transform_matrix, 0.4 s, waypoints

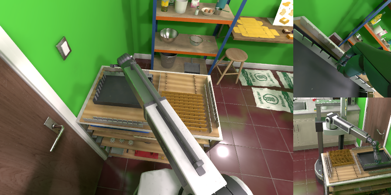R 734 441 963, 1 -2 -100, 99 12 1, 0, tips 15 41 122, 23 54 121, 7 53 123, -8 28 65, -17 31 57. Base. Head 10 53. Camera 27 186 1669, 59 11 -80, 18 -98 0
matrix: -0.117 0.993 0.014 0.734 0.993 0.118 -0.017 0.441 -0.018 0.011 -1.000 0.963; gripper: 0.000; thumb: 0.015 0.041 0.122; index: 0.023 0.054 0.121; middle: 0.007 0.053 0.123; ring: -0.008 0.028 0.065; little: -0.017 0.031 0.057
base: 0.000 0.000 0.000
head: 0.182 0.933

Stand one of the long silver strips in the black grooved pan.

matrix: -0.118 0.993 0.010 0.734 0.993 0.117 0.007 0.439 0.006 0.011 -1.000 0.955; thumb: 0.017 0.056 0.115; index: 0.022 0.048 0.118; middle: 0.006 0.045 0.119; ring: -0.008 0.028 0.064; little: -0.016 0.031 0.057
